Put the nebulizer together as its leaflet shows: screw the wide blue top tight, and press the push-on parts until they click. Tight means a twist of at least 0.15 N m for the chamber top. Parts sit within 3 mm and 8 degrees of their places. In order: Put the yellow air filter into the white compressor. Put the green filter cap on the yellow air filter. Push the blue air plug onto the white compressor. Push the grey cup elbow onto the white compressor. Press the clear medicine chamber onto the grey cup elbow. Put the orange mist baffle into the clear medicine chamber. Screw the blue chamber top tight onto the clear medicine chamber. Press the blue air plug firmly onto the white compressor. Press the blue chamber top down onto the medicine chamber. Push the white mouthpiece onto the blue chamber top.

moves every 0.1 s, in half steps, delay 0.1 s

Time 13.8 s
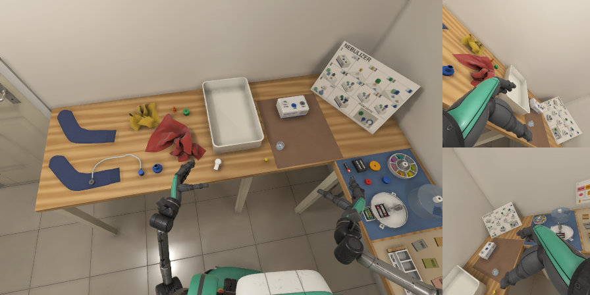C561 R601695325474547585596501529096t515488623i521606624m504606625r487607622l472604602e656675228 L482724348587507549550486414096t515512623i521394624m504394625r487393622l472396602e456782246

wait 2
Li501500500r500511501l500502501
Li502500500m501500500r500542494l502524507
Lm502500500r502564467l506554496
Lr503552448l507562468
Li501500500r502525456l504539454
Ll502512462
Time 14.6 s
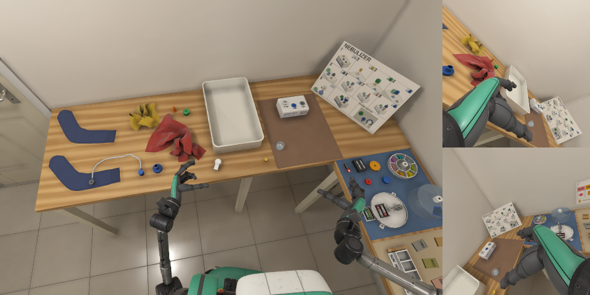C561 R601695325474547585596501529096t515488623i521606624m504606625r487607622l472604602e656675228 L482724348587507549550486414096t515512623i523394624m506394625r490460582l478458588e456782246

Lr500500495
Lr500499495l501499494
Ll500500498
Ri501500500r500489501l500498501
Ri502500500m501500500r500458494l502476507
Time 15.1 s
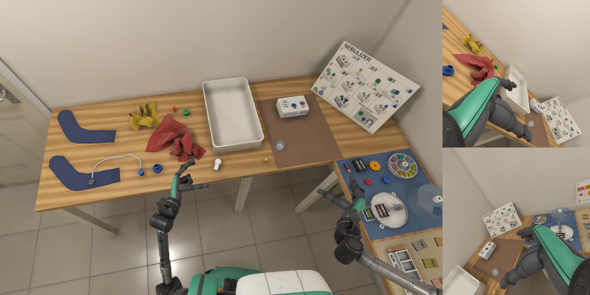C561 R601695325474547585596501529096t515488623i521606624m504606625r487606622l472604602e656675228 L482724348587507549550486414096t515512623i524395624m506394625r490460567l479461560e456782246

Rm502500500r502436467l506446496
Rm502500500r503448447l507438468
Ri501500500r502475456l504461454
Rl502488462
hold
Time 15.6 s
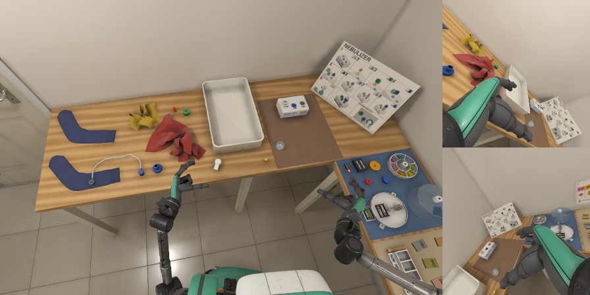C561 R601695325474547585596501529096t515488623i523605624m506606625r490539572l478538570e656675228 L482724348587507549550486414096t515512623i524395624m506394625r490460567l478461560e456782246

Rr500501495l501501494
Rl500500498
R502506500497500507500
R504514499494500513500e507510493
R506524499490498524500e508516488
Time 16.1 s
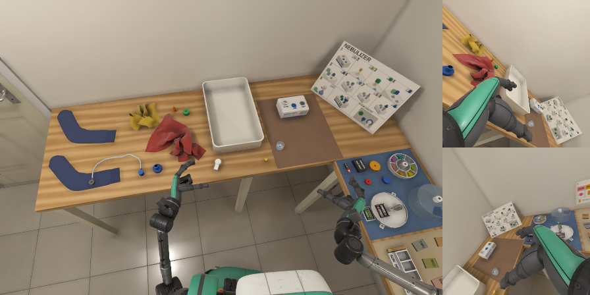C561 R601696325473547584596504529096t515488623i524605624m506606625r490540567l478539560e657676227 L482724348587507549550486414096t515512623i524395624m506394625r490460567l478461560e456782246

R506530499486498535500e515522483
R502536498484498546500e519530482
R497542494482498556500e521538480
R486540492481496569500e522546477
R476534492479496579500e524554479
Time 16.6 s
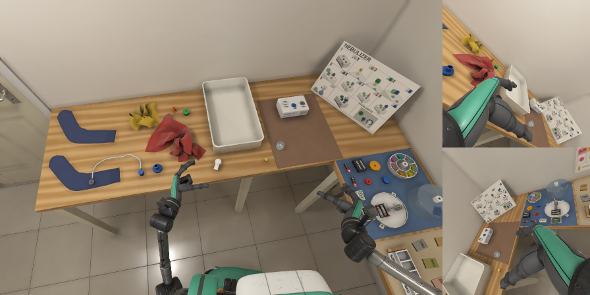C561 R600705325453542578585544528096t515488623i524605624m506606625r490540566l478539560e662684222 L482724348587507549550486414096t515512623i524395624m506394625r490460567l478461560e456781246

R466522490479494592500e523564481
R455506490479494604500e523574483
R450486493477496614500e522580490
R451466497477496623500e518590501
R458444504475498631500e513594506
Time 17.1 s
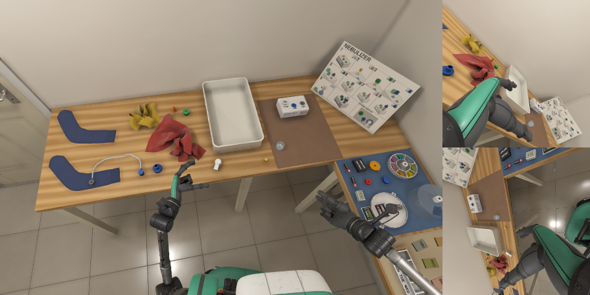C561 R589706323430498571514598516096t515488623i524605624m506606625r490540566l478539560e667703219 L482724348587507549550486414096t515512623i524395624m506394625r490460567l478461560e456782246

R472428514472498638500e509598517
R488424523466498641500e502600530
R503430536458498643500e494604544
R511446549450496640500e486598556
R510476563440494634500e478592567
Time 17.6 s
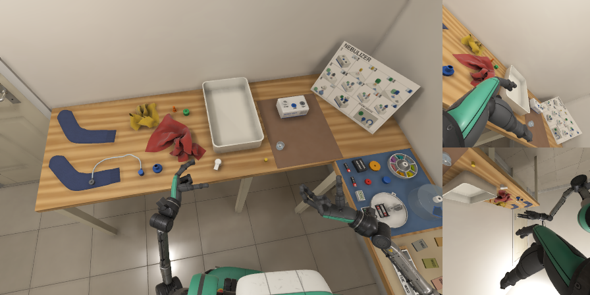C561 R586686329469451581410544492096t515488623i524605624m506606625r490540566l478539560e667727228 L482723348587507549550486414096t515512623i524395624m506394625r490460567l478461560e456781246

R500508575431492625500
R474538578420490615500
R443570574412486601500e456558586
R410594560406482583500e448548590
R379614538403478566500e444534590
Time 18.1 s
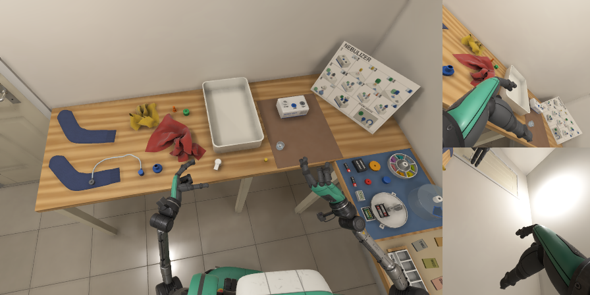C561 R581697349493501600422438495096t515488623i524605624m506606625r490540566l478539560e657744249 L482724348587507549550486414096t515512623i524395624m506394625r490460567l478461560e456782246

R356624512401478548500e444516588
R346628481402478529500
R350626452404478510500e442490580
R366622428411480495500e445480574
R392612415421484483500e450472567
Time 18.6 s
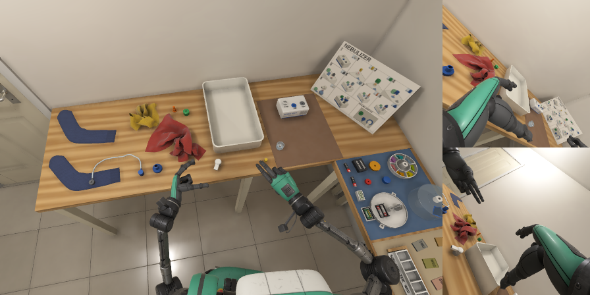C561 R542733345469571563440434545096t515488623i524605624m506606625r490540566l478539560e642745271 L482724348587507549550486414096t515512623i524395624m506394625r490460567l478461560e456782246

R417600410432486476500e452470558
R442588411443488470500e457470549
R464572419455490468500e461470540
R480558428464492470500e468472533
R491546441472496473500e472476526
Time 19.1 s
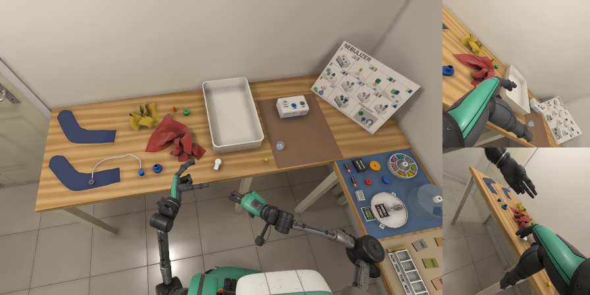C561 R526757321485598515424479562096t515488623i524605624m506606625r490540566l478539560e632738283 L482724348587507549550486414096t515512623i524395624m506394625r490460567l478461560e456782246

R498534456479496478500e477482519
R501522471487498484500e484486513
R501512484492498491500
hold
hold
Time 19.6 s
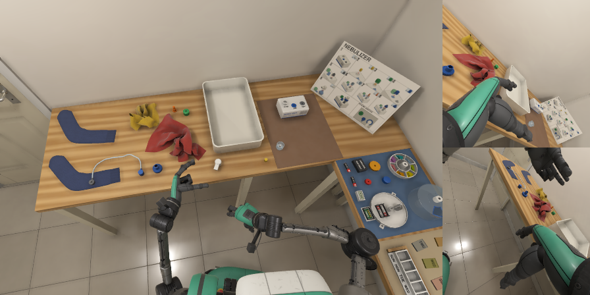C561 R526764311500600500421500562096t515488623i524605624m506606625r490540566l478539560e628735286 L482724348587507549550486414096t515512623i524395624m506394625r490460567l478461560e456782246

R500500500
hold
Rt500503501i500494501m500497500 L501498504499502504500t500497501i500506501m500503500
R500498500498502500500t500509501i500488501m500491500 L499496518496508521500t500491501i500512501m500509500
Rt500512501i500486501m500488500 L499496535491514538500t500488501i500514501m500512500
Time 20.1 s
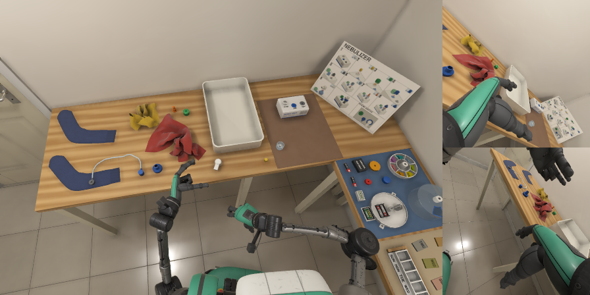C561 R526764311500600500422500562095t515491624i524599625m506603625r490540566l478539560e628735286 L482724349587512547548488413095t515509624i524401625m506397625r490460567l478461560e452780249

Rt500512500i500488500m500488500 L496500544489516549500t500488500i500512500m500512500
R500500500t500511500i500489500m500488500 L497504545492518553500t500489500i500511500m500512500
Rt500512500i500489500m500488500 L499508545494518554500t500488500i500511500m500512500
Rt500514500i500489500m500488500 L500510543497518556500t500487500i500504500m500512500
Rt500512500i500488500m500488500 L502514540500518555500t500495500i500505500m500505500
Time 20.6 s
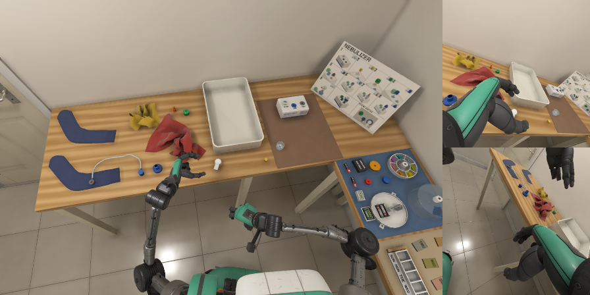C561 R526764311500600500422500563056t515510624i524580626m506583625r490540566l478539560e628735286 L482726360578555531536502407057t515490624i524419626m506417625r490460567l478461560e435762264

Rt500511500i500495500m500488500 L502516540502518555500t500496500m500505500
Rt500508500i500494500m500495500 L502520540506518554500t500497500r500500499
Rt500502500m500495500 L503522538508518553500t501479497i499510499m500511498r500500497l501500498
Rt500503500 L505524534510518551500t500498500i500502500m500502500r500500499l501500500
Rt500505499i500497499m500496499r500500499 L504526532514518550500i500499500m501499500r500500501
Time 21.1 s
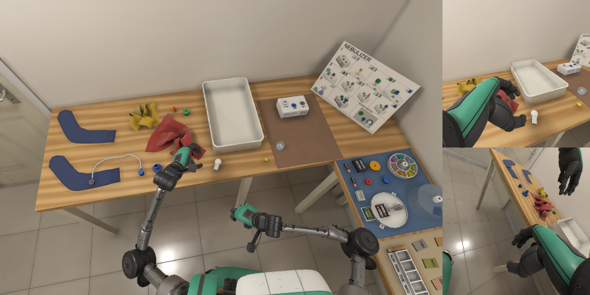C561 R526764311500600500422500563036t515521624i524571626m506572625r490540566l478539560e628735286 L482733370548584524514520403034t516475623i523426625m506426624r490460565l479461559e430748273

Rt501517496i499491498m500491497r500500497l501501498 L506530531516520552500l500500501
Rt500503500i500498500m500498500r500500499l501500500 L506532529518520551500
Rt500496501i500503501m500502501r500500501 L505534526522518549500t500502500m500499500
L506536521523518546500
L505536517522518542500
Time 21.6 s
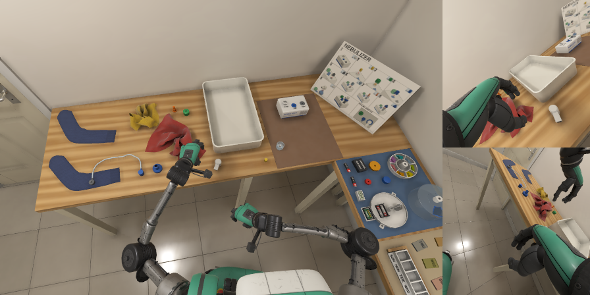C561 R526764311500600500422500562030t515525624i523570626m506570625r490540566l479539559e628735286 L482742378512593535484536408047t515484624i523422625m507422625r490460566l479461560e431746276

L504530511519514535500
L503518506512508520500
hold
hold
L500500500500500500500
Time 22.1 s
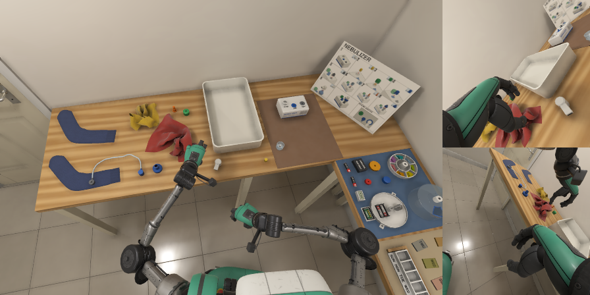C561 R526764311500600499422500563033t515523624i523571626m506570625r490540566l479539560e628735286 L482746380499590543472541413048t515485624i523422625m507422625r490460566l479461560e430747275

B501500500
B504499500
B509497500
B514495500
B518494501
B522493501
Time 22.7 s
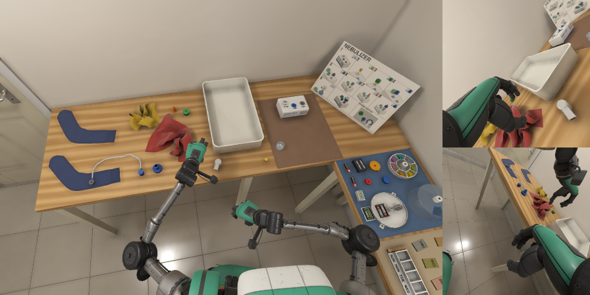C561 R528764316500600500422500562033t515523624i523571626m506570625r490540566l479539560e630735291 L484746385499590543472541413048t515485624i523422625m507422625r490460566l479461560e433747279

B526492501
B530491500
B533490501
B536489501
B538488501
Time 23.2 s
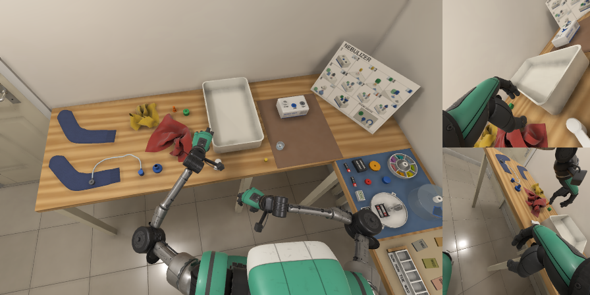C561 R535764331500600500422500562033t515523624i523571626m506570625r490540566l479539560e637735306 L490746400499590543472541413048t515485624i523422625m507422625r490460566l479461560e439747294

B540487500
B541487501
B543487501
B543486501
B543486501
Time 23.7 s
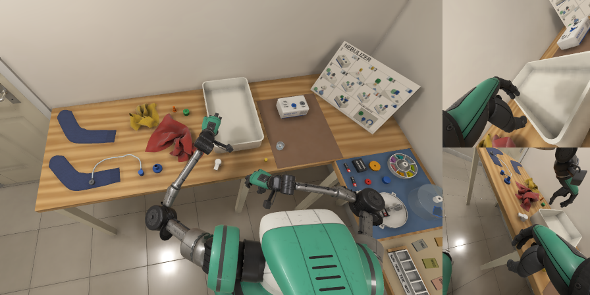C561 R544764352500600500422500562033t515523624i523571626m506570625r490540566l479539560e646735327 L499747421499590543472541413048t515485624i523422625m507422625r490460566l479461560e449747315

B543487501
B542487501
B540487501
B538488501
B537489501
